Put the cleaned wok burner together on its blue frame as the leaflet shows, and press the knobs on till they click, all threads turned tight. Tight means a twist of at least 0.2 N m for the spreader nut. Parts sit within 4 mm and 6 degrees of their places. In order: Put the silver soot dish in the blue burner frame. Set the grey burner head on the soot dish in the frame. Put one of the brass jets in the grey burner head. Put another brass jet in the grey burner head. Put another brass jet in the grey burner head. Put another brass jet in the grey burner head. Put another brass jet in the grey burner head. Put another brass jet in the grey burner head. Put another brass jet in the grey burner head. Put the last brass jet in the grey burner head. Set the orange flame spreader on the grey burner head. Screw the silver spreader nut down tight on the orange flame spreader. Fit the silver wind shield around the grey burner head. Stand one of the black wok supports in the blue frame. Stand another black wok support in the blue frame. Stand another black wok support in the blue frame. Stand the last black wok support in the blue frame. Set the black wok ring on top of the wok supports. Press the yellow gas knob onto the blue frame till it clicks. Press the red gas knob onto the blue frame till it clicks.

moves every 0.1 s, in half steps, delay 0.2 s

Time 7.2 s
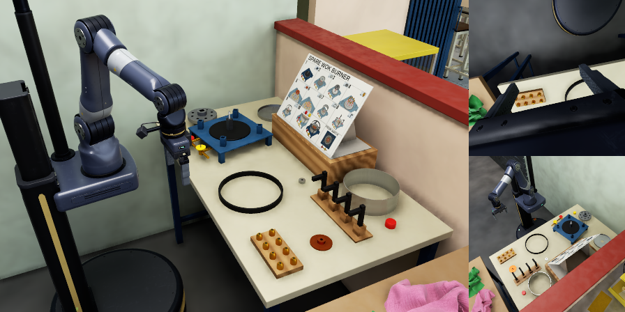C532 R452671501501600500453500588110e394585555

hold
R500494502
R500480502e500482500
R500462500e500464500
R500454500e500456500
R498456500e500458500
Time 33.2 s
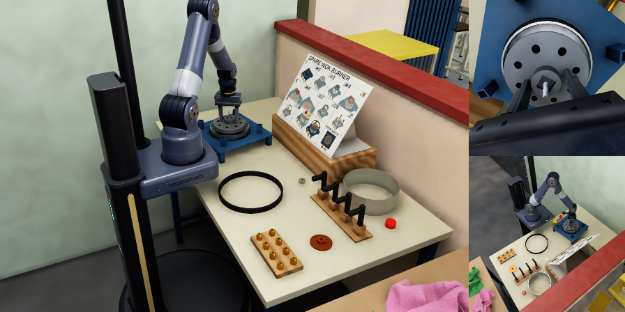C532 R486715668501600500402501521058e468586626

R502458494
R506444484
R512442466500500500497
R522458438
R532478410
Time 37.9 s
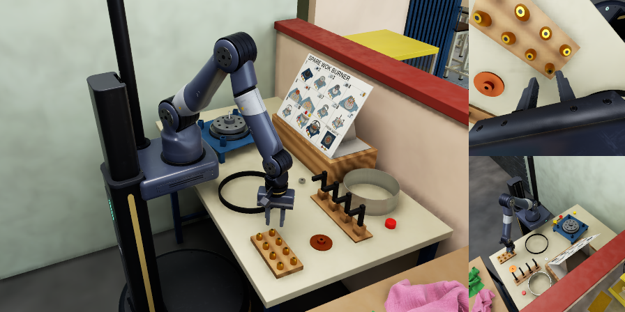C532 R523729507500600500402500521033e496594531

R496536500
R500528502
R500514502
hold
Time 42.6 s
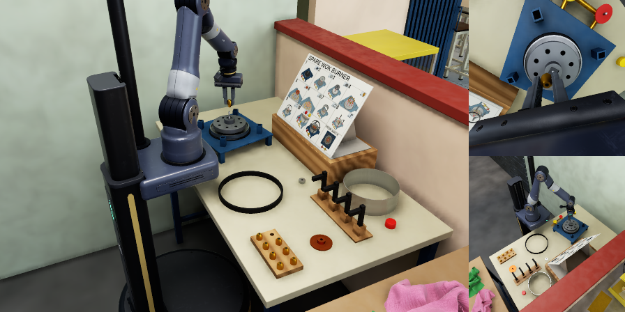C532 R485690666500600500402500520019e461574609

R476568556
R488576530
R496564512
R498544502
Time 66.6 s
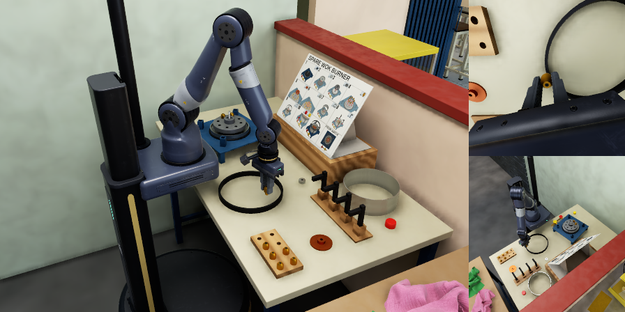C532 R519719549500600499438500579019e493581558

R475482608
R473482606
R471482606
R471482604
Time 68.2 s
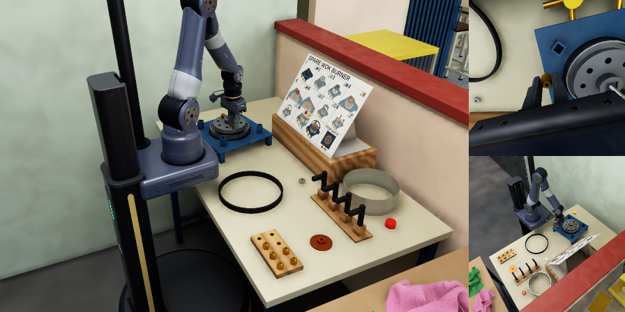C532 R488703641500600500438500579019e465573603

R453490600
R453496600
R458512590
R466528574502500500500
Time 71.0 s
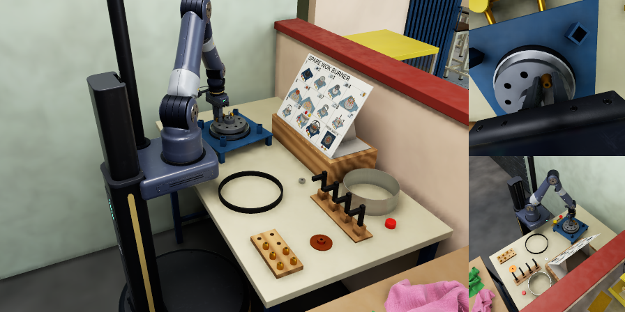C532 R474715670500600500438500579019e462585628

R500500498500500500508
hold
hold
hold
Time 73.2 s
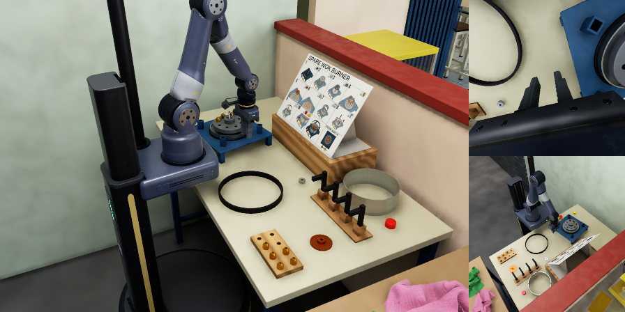C532 R507708613499600501454499589027e477573592

R531518392498510498503
R527516390498510498500
R521516388498510500500
R517516388498510500500
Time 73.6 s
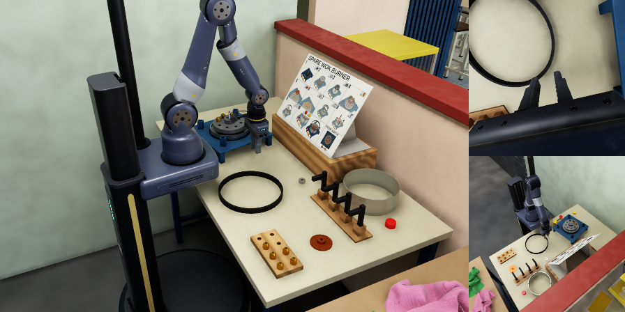C532 R514711590500600501461499592030e485575581

R513516388498510500500
R509516388498508500500
R509514388498508498500
R505514386498508498500
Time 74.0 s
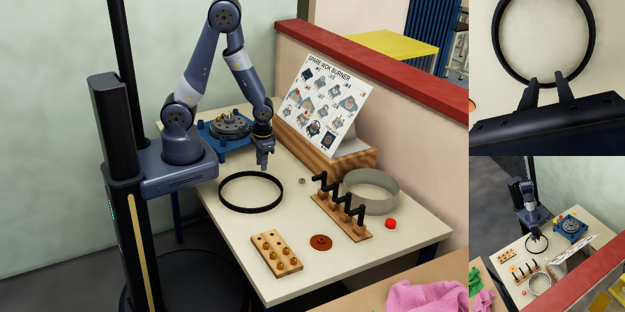C532 R518715566499600501468499595030e490578567

R503514386498508500500
R501514386498508500500
R499514386498508500500
R497514388498508500500
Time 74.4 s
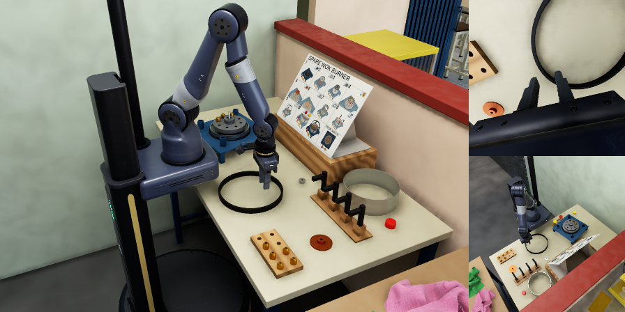C532 R519718538500600501474499597030e491581552

R497514388498508500500
R495514386498508500500
R495514390498508500500
R495518394500508500500
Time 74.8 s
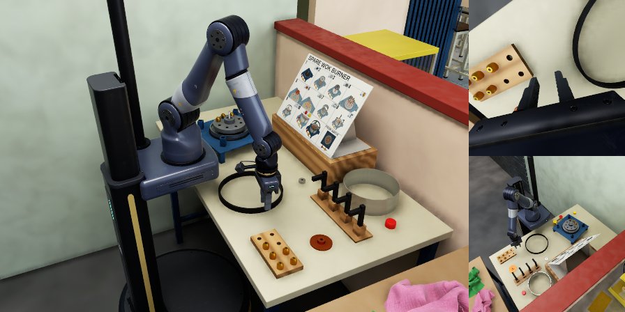C532 R518720517500600500480500598030e490586537

R497520404500506500500
R496520430498506500500
R498518458
R500510482
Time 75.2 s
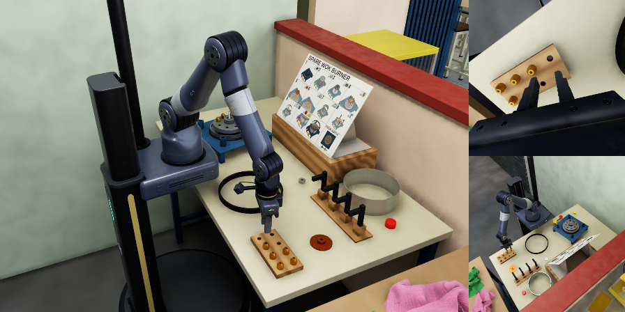C532 R517724495500600501485499599030e489594525

R500504494
hold
hold
hold
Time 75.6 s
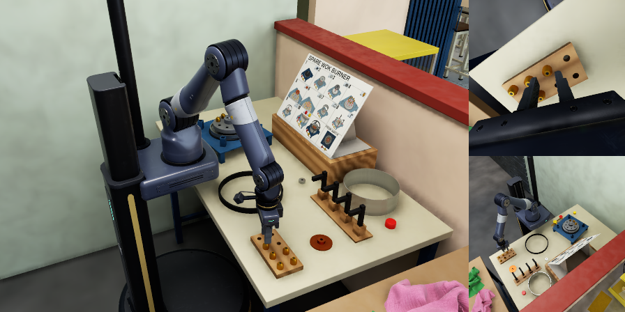C532 R517726491500600500486500599030e489595523

hold
R500498504
hold
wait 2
R498512502
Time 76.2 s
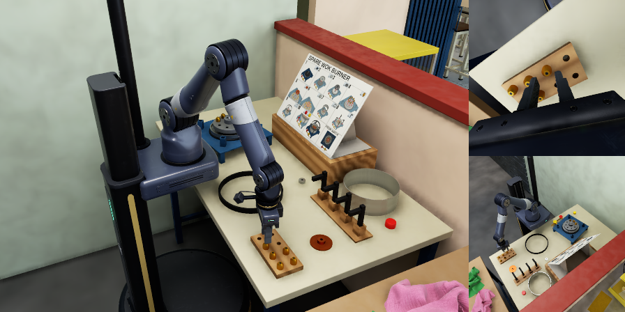C532 R517726491500600500486500599030e489595524

R498526502
R498534500
R498536500
R500532502
R500524502
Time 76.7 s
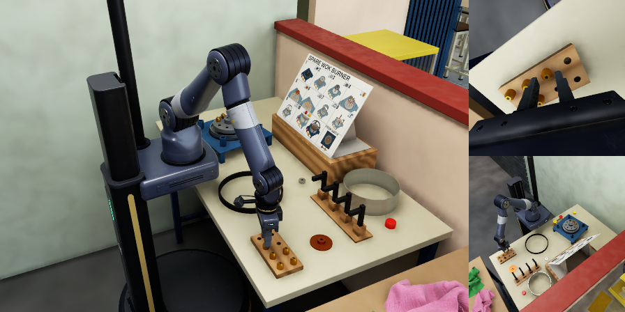C532 R516732491500600500486500599030e492600520

R500512502
hold
hold
R500498502500500500470
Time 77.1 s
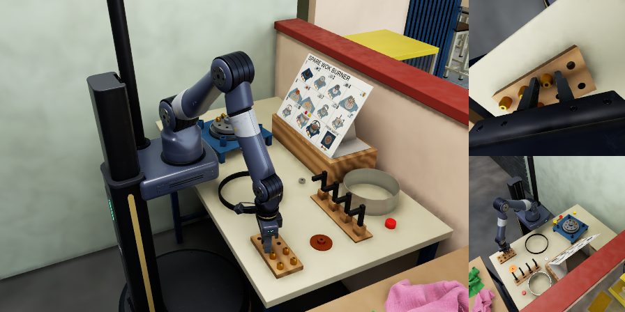C532 R516737492500600500486500599030e493602519

hold
hold
R498500500
hold
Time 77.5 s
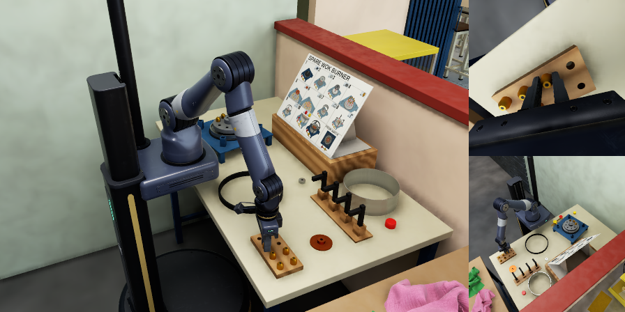C532 R517736492500600500486500599019e493602519

hold
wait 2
R500480502
R500460506
R496452532
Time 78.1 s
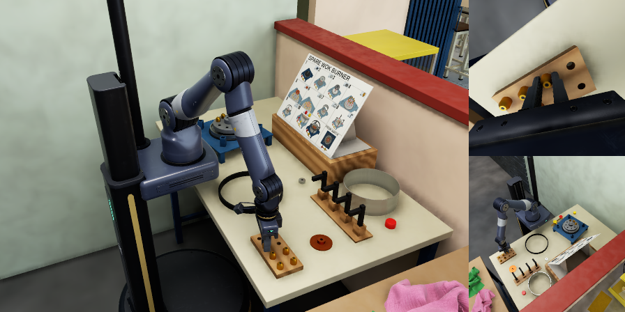C532 R516735492500600500486500599019e492601520

R494456562
R492464588
R489474602
R489480608
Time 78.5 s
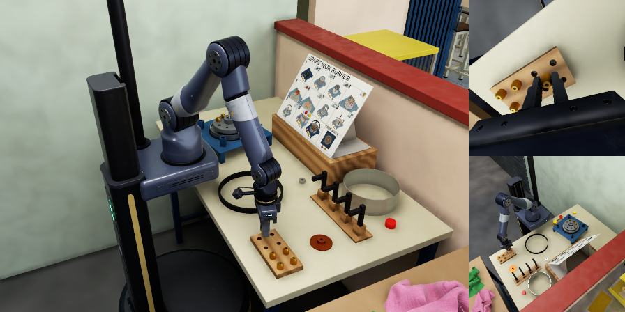C532 R515726504500600500486500599019e490591529

R489480608
R489480608
R489482610
R489482608
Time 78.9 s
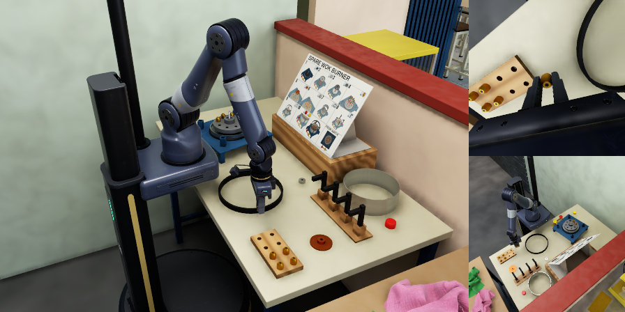C532 R513722527500600499486501599019e490584543

R487482610
R487482608
R489482608
R491482608
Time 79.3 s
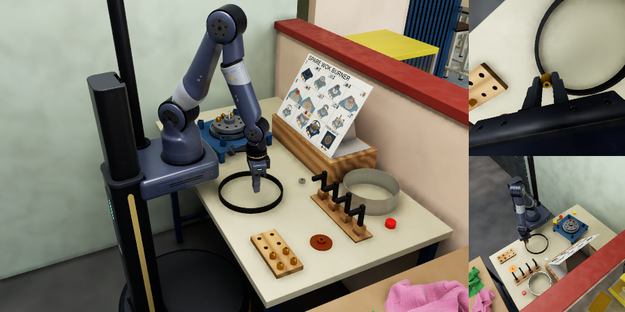C532 R510718551500600499486501599019e489578559

R491482608
R489482608
R489484610
R491482610
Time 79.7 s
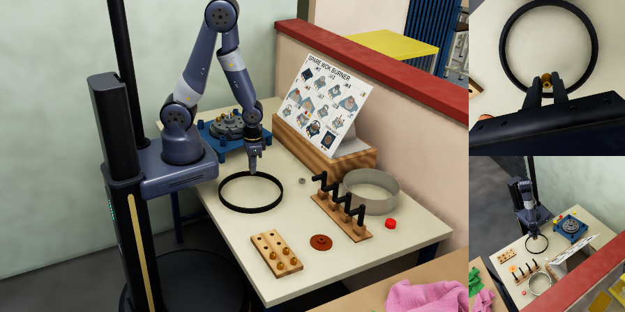C532 R508714574500600499486501599019e485575574

R491482608
R491482610
R491484610
R489482608
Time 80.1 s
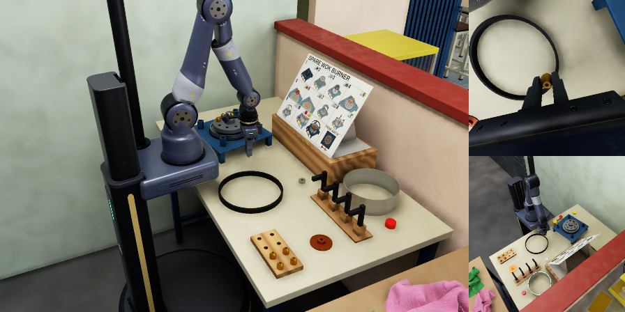C532 R505711598500600500486501599019e478573587

R491482608
R491482610
R491482610
R491484608500500500500
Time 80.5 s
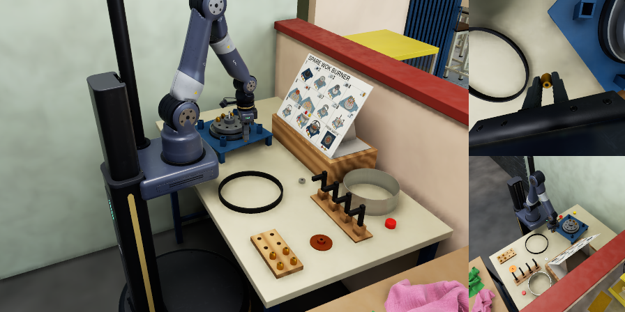C532 R503706625500600500486500599019e474573597

R491484610
R491482610
R491484610
R491488610
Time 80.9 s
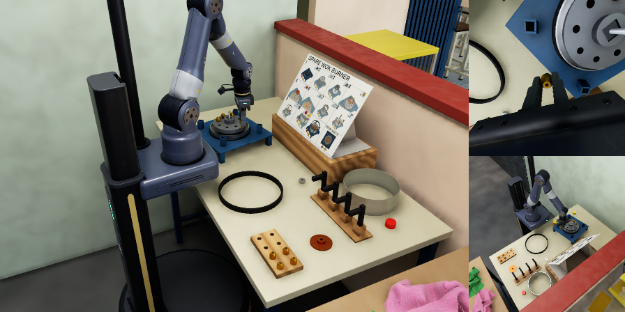C532 R501703645500600499486501599019e471576607

R489496606
R489512598
R494528580
R496536550
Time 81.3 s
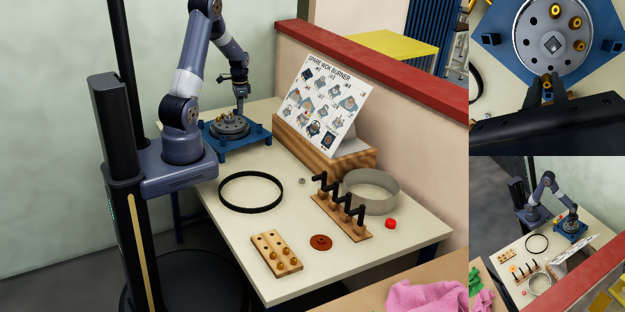C532 R498704671500600499486501599019e471582619

R498534516
R500522500
hold
hold
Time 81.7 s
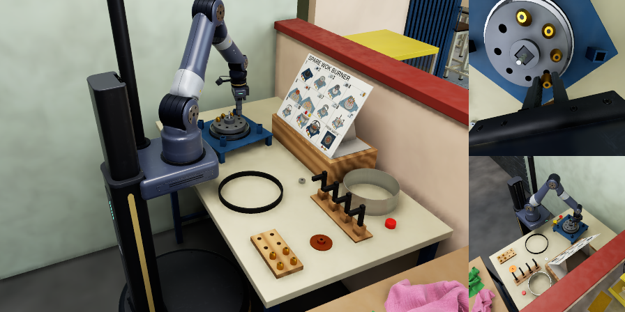C532 R498710675500600500486500599019e473587627

hold
hold
R500498496
R500498494
R500498494
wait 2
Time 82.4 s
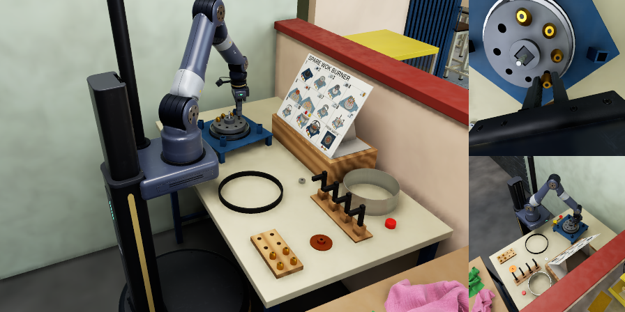C532 R498710675500600500486500599019e473587626

R500502498
R500508500
R500512500
R500512498
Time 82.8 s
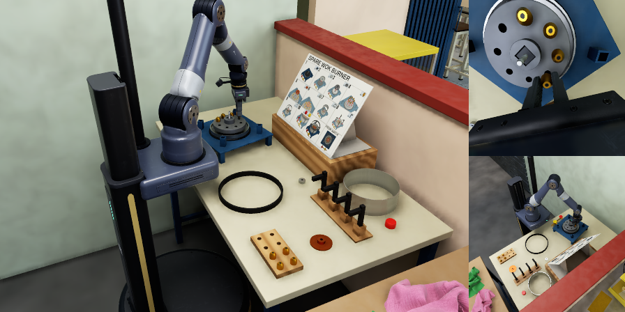C532 R498711675500600500486500599019e473588627

R500510496
R500510496
R500512498
R500512498
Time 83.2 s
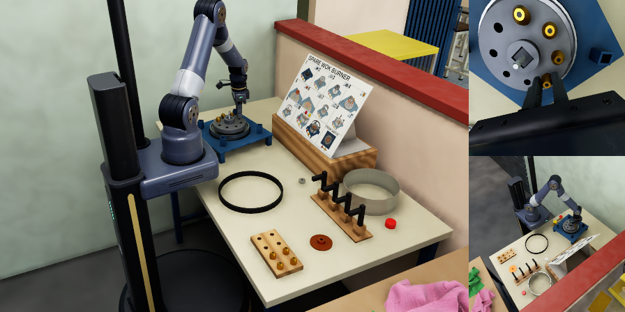C532 R498714675500600500486500599019e474589628

hold
hold
hold
R498498498500500500510
R498498498500500500508
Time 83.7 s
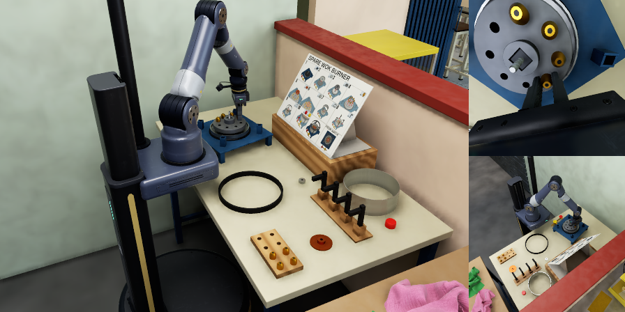C532 R498715675500600500486500599019e474590629

hold
hold
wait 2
R500480496
R502458494
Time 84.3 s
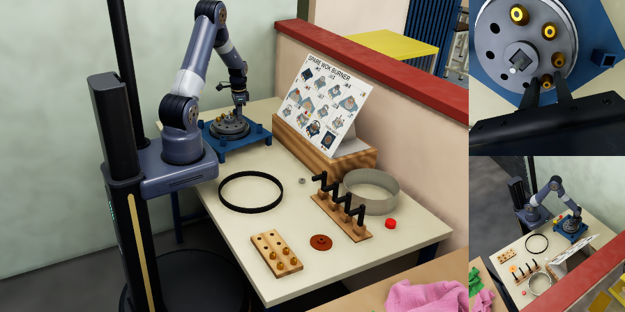C532 R497715675500600500486500599027e474590629

R504444484
R506442466
R510456434
R514476406
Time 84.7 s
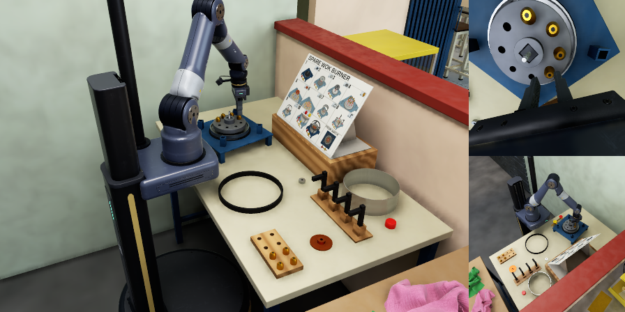C532 R498705671500600500486500599027e472584622

R519494394
R519504392
R519508394
R519510394
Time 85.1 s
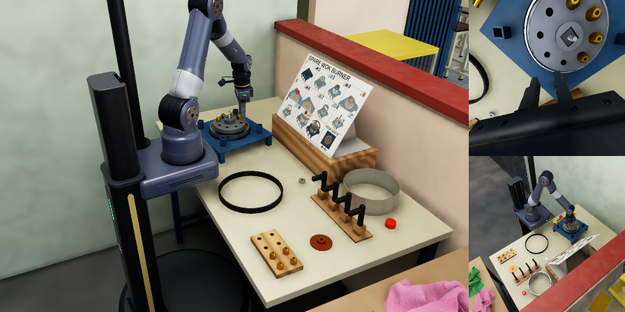C532 R503703647500600500486500599027e472577609

R519512392
R519512392
R519512392
R517512394500500500500
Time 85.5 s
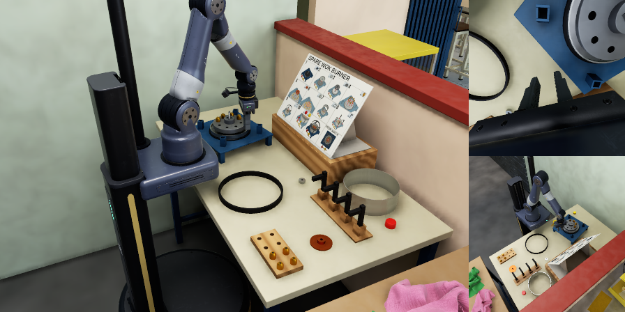C532 R506705627500600500486500599027e474574599

R517512394
R519514392
R521514394498500500500
R519514392
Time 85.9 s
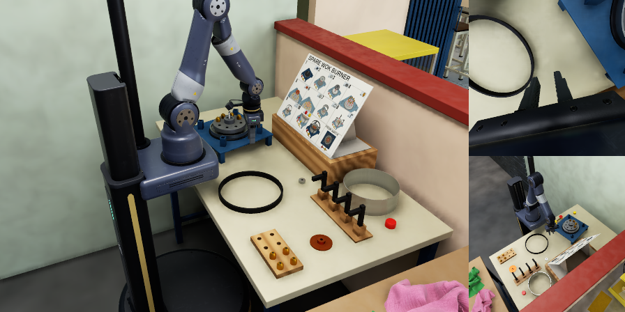C532 R510708604500600501486499599027e478573589

R519512394
R519512394
R521514392
R521514392498500500503
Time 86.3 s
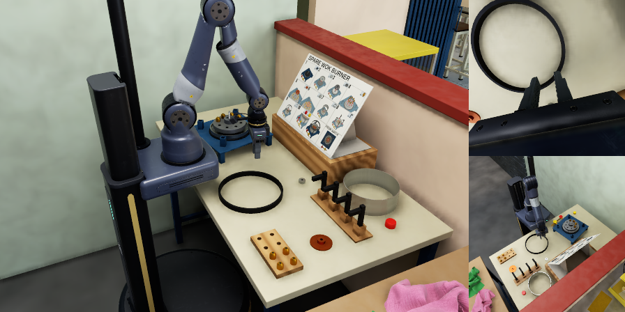C532 R514711581500600501486499599027e484574578

R521514394
R521514392
R521514392
R519512392
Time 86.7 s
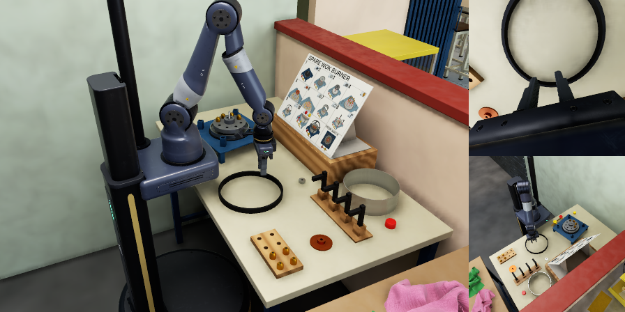C532 R518714558500600501486499599030e489577564

R519514392
R521514392
R521514394
R521514394
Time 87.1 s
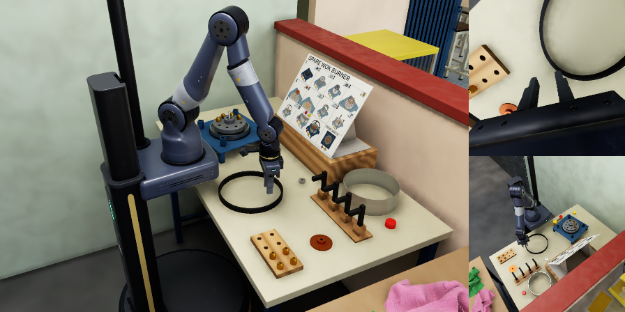C532 R523717532500600500486500599030e492582550

R521514394
R521514392
R519514392
R519516396
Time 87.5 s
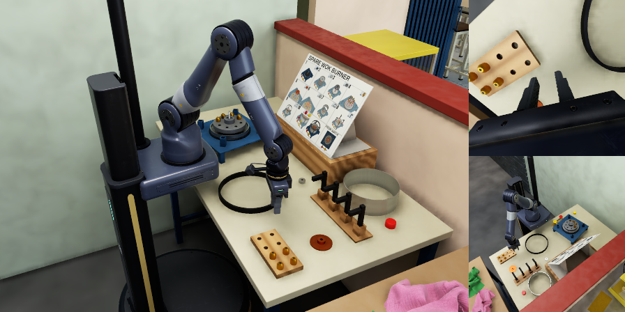C532 R527720509500600500486500599030e494589537

R519518402
R514520414
R510518438
R506518462
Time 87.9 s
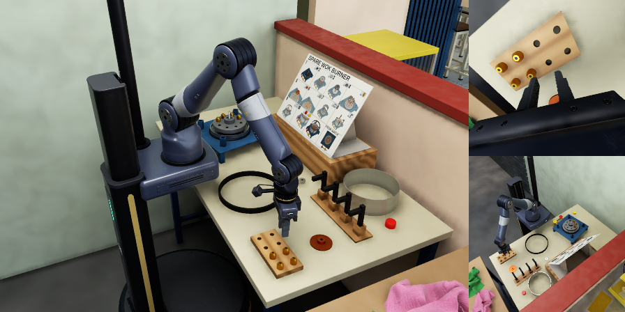C532 R531724490500600500486500599030e495598525

R502510484
R500502496
hold
hold
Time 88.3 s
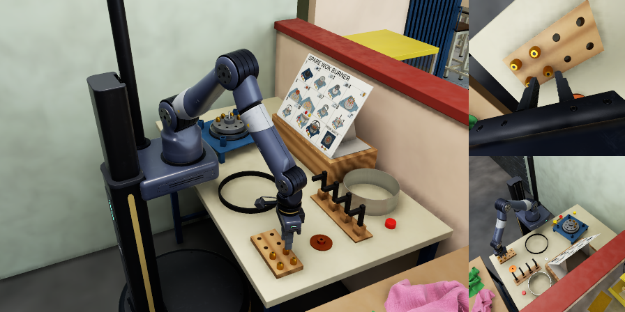C532 R532726485500600500486500599030e496602522

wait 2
R500500504
R500500506
hold
R498498502
hold
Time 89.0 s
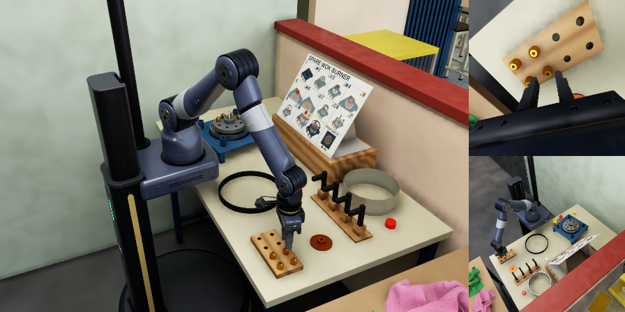C532 R532727485500600500486500599030e496601522

hold
R500512502
R500526502
R500534502
R500532500
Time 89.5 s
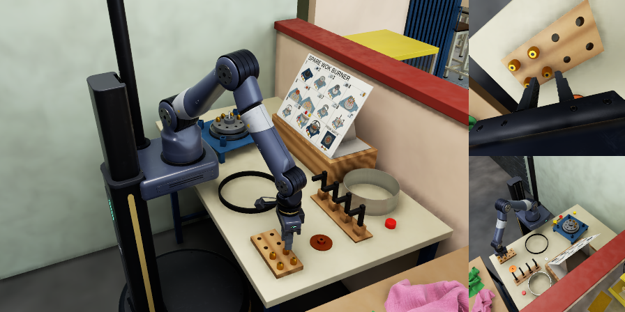C532 R532730485500600500486500599030e497603521

R498528500
R498522502
R498514502
hold
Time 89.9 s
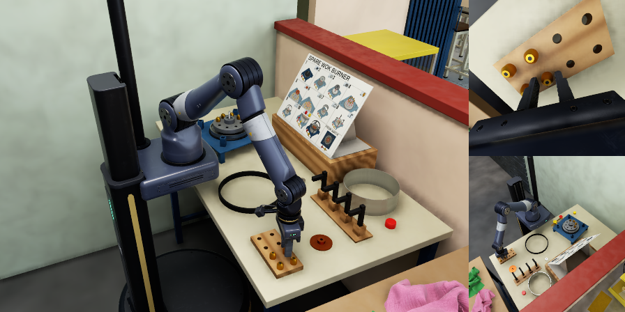C532 R532736485500600500486500599030e499608519

hold
R500498502500500500470
hold
hold
